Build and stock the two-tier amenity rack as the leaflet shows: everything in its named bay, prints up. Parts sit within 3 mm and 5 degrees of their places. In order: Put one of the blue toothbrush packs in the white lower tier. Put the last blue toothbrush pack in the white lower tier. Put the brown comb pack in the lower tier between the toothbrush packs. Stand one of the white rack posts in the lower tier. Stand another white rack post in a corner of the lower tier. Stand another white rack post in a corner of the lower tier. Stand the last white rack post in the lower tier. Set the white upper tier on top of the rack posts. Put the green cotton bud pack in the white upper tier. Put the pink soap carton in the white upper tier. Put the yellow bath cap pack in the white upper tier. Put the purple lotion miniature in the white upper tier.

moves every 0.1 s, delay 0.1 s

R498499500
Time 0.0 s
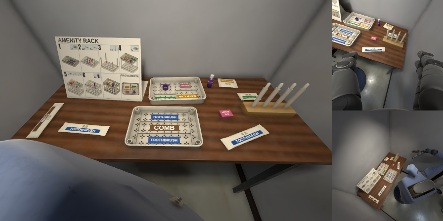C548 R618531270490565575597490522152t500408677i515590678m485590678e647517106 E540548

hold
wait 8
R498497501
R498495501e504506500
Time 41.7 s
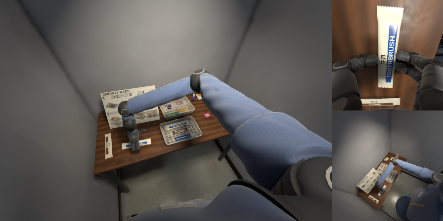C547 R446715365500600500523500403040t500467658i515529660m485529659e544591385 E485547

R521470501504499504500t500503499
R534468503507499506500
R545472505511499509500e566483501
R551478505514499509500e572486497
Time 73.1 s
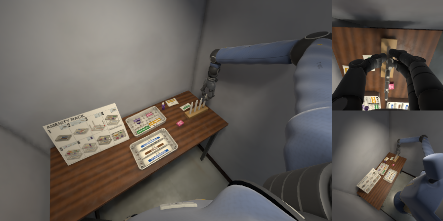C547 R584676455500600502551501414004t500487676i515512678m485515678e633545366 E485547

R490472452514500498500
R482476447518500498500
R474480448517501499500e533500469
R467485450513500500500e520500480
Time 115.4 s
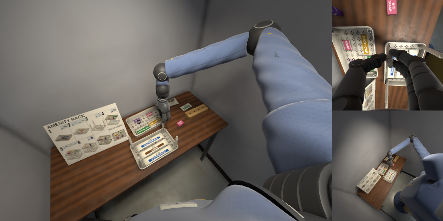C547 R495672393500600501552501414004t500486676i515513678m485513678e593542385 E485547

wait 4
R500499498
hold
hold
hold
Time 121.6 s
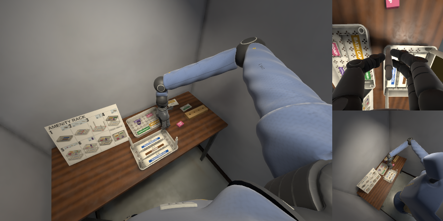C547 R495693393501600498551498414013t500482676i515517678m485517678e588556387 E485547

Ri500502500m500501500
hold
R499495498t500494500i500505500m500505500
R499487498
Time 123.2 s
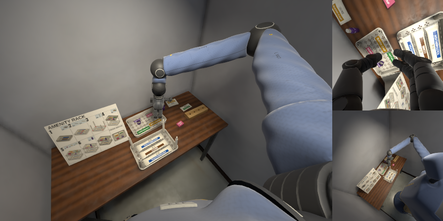C547 R485664400492598518502518402028t500474677i515524678m485525678e593543385 E485547

R498499499
hold
hold
hold
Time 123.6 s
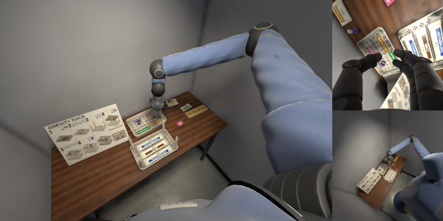C547 R484664400492598519501519402028t500474677i515524678m485525678e592543385 E485547

hold
hold
hold
Rt500498501i500503501m500503501
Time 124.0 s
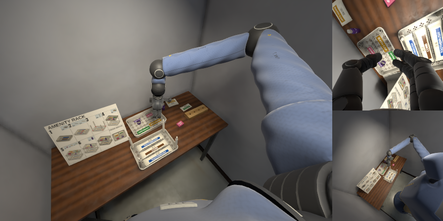C547 R484664400492598519501519402028t500474677i515524678m485525678e592544385 E485547

Rt500478504i500522503m500522503
Rt500444500i500544502m500550502
Rt500427490i500570492m500568493
Rt500430478i500567484m500566484
Rt500456479m500545483
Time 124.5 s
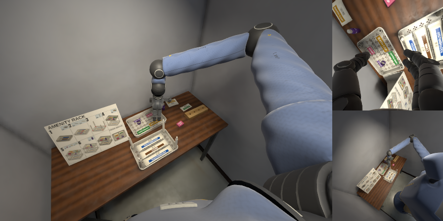C547 R484664400492598519501519402117t500426679i515564682m485567682e592544385 E485547

Rt500478486i500530484m500530484
hold
Rt500496496
hold
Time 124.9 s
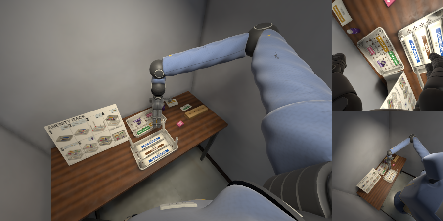C547 R484664400492598519501519402152t500385660i515612664m485614664e592543385 E485547

hold
R494504501500507502500
R489509504500516504500e496510502
R486513506499525507500e493516503
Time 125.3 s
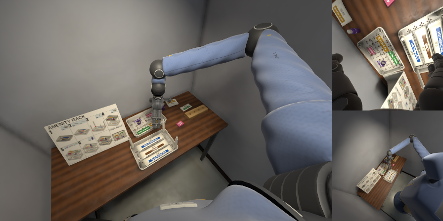C547 R484665400492598519500519402152t500381656i515618660m485619660e592544385 E485547

R485513508499531508500e494518502
R486513508499535509500
R487512508499535510500
R489511507499535510500
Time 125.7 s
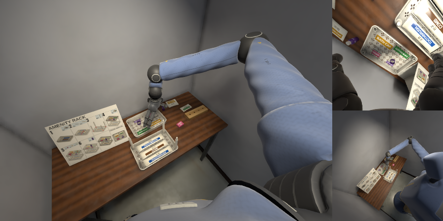C547 R478672404490597521455515412152t500381656i515618660m485619660e588552387 E485547

R489509506499534510500e497520500
R489509506498534510500e496519500
R488509506497534511500e498520499
R489509506497534511500e498519499
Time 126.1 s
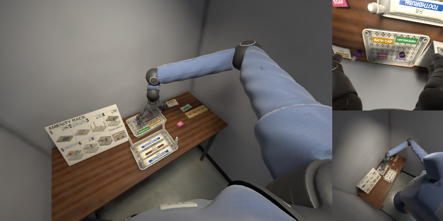C547 R474676407488596525420506440152t500381656i515618660m485619660e586560387 E485547

R490508507497535510500
R490510505496534510500
R489508506496533510500
R489511505495534510500e496520499
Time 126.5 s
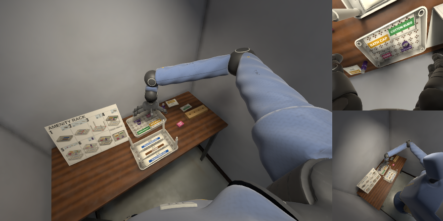C547 R469681411487596526401488492152t500381656i515618660m485619660e584567387 E485547

R489511506496534510500e494519499
R488513505496534510500e494522498
R488513505496534510500e494524497
R489515504496532510500e494525496
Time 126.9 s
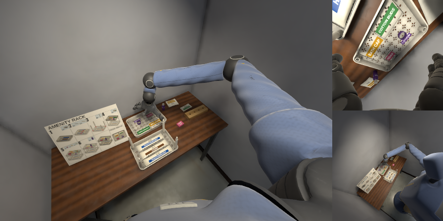C547 R465686413486595526412476541152t500381656i515618660m485619660e581575386 E485547

R489516504496528509500e496524496
R491514502497521507500e495519497
R493510500499514505500
R496504499500507502500
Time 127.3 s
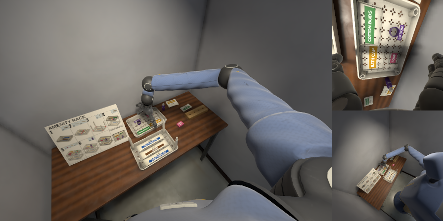C547 R461693415485595526440470574152t500381656i515618660m485619660e578585385 E485547

R498500499
hold
hold
hold
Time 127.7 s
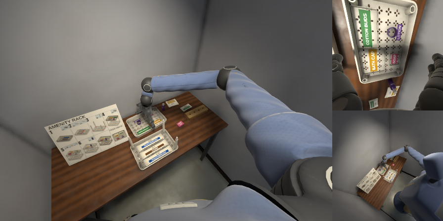C547 R460694416485595527445470578152t500381656i515618660m485619660e577586385 E485547

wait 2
R498508502493499496500
R496518505485499492500
R494526507481499490500e449502505
R494530506482500490500e444495505
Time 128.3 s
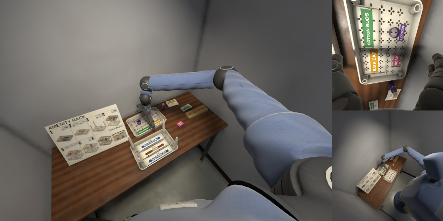C547 R459698417490598517443480580152t500381656i515618660m485619660e570587386 E485547

R496529504489500493500e458499502
R499526500496500497500e480508498
R502520498
R501514499t500504504i500495502m500495502
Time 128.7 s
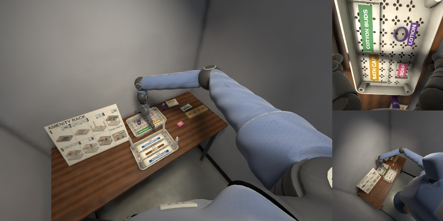C547 R459711418500600499442501581152t500381656i515618660m485619660e556587386 E485547

R499508499t500505505i500494503m500494503
Rt500505505i500501500m500500499
Rt500503502i500499501m500499501
Rt500509506i500493505m500495504
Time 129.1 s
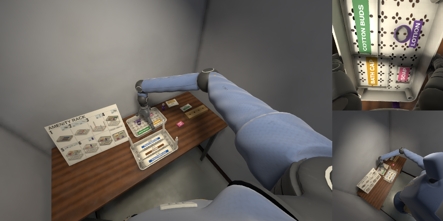C547 R458715418500600500442500581152t500383659i515615662m485615662e554590386 E485547

Rt500515509i500485509m500489507
Rt500517510i500484509m500486509
R500500498
Rm500488507
hold
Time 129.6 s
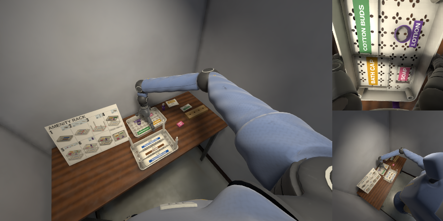C547 R458715418500600500442500581152t500385660i515614663m485614663e554590386 E485547

hold
R500493499
R500485499501500501500
R502473499504500502500
R505462498507499504500
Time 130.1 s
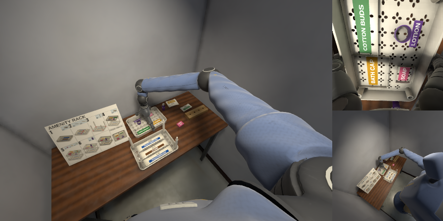C547 R459713418499600500442500581152t500385660i515613663m485614663e555589386 E485547

R507451498511497506500e536474504
R509446498514493506500
R508446495515485504500
R507450492515478502500
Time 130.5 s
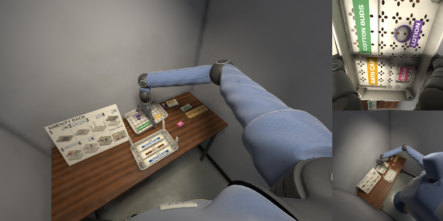C547 R461695418492598515438483577152t500385660i515613663m485614663e570578387 E485547

R505455490513473499500e527471499
R505460488511471495500e519469500
R503463487509470492500e512471501
R503467485506470491500e507473500
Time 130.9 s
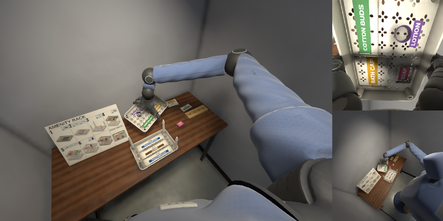C547 R464676415483594530415471545152t500385660i515613663m485614663e582566387 E485547

R502470483505470490500
R502471481505470490500
R503476478504470490500
R503479477504470490500e501479500
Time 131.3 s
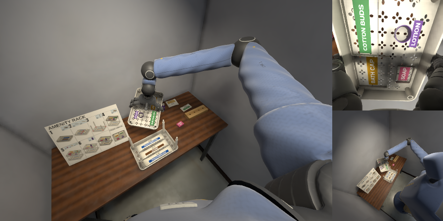C547 R465664409482594531402481500152t500385660i515613663m485614663e584555387 E485547

R502482475505471490500
R501484473505470490500
R501488472504470490500
R501491472504470490500e497489500
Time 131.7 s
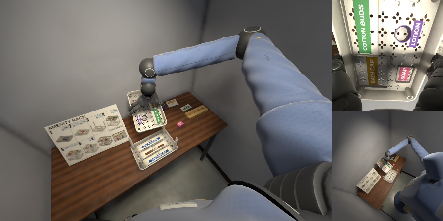C547 R466656399482594530410497457152t500385660i515613663m485614663e584546387 E485547

R501494471504470491500e496489500
R501496470504470491500e496491500
R501499469503470491500e495495500
R502500469503470490500e495494500
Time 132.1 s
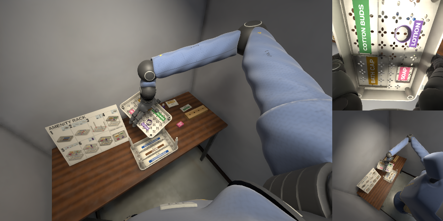C547 R467655388482594528438511422152t500385660i515613663m485614663e582542388 E485547

R502503470501470490500e494497501
R502505470499470489500e493498502
R503507470496470489500e489498501
R504511469494471488500t500515509i500486508
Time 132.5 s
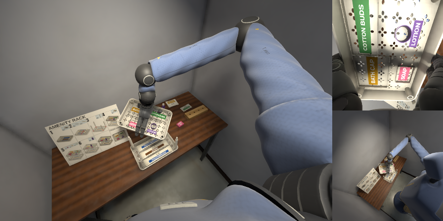C547 R469656376485596523480519404152t500385660i515613663m485614663e578539388 E485547

R506512471493471489500
R508514472493471490500
R513519474492473491500
R516521478493475492500e499511502
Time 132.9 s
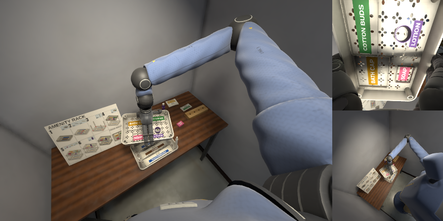C547 R472661363494599509525510404152t500385660i515613663m485614663e572539389 E485547

R517519486495481495500e504511500
R514513492497487498500e509508499
R508506496499494499500
hold
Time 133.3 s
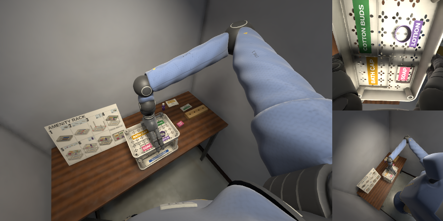C547 R479669357500600500553500415152t500385660i515613663m485614663e573543389 E485547

hold
hold
hold
hold
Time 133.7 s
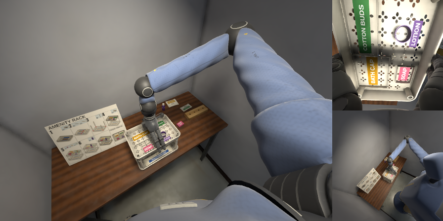C547 R479670357500600500554500416152t500385660i515613663m485614663e572543389 E485547

hold
R499504499
R498509500
R498512499
R499511499
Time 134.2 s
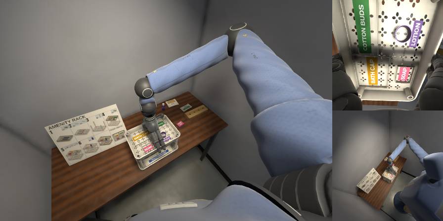C547 R479672357500600500554500416152t500385660i515613663m485614663e572545390 E485547

R499510499500500500500
R499509499
R500508498t500514508i500485508m500488507
R500507498
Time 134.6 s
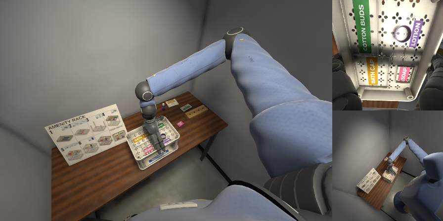C547 R479677357500600500554500416152t500385660i515613663m485614663e571549390 E485547

R500503499
hold
hold
R499500499
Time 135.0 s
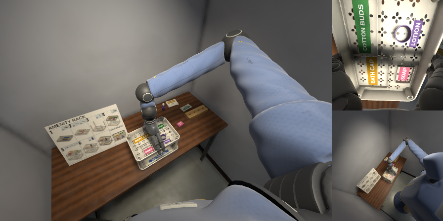C547 R479679357501600499554499416152t500385660i515613663m485613663e571550390 E485547

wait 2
Rt500511507i500490506m500492505
Rt500504502i500497502m500497502
Rt500499500i500501500m500501500
Rt500499499i500502499m500503499
R500500499i500502499m500502499
hold
R499498499
R499491499
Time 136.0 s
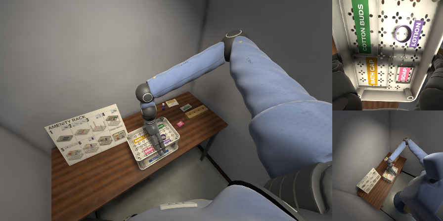C547 R479679357501600499554499416152t500383658i515616661m485617661e571551390 E485547

R499482499
R499471498500501501500i500502499m500501500
R499463497501504501500t500499499m500501499
R500454498504514503500t500498499i500502499m500501499e515471496
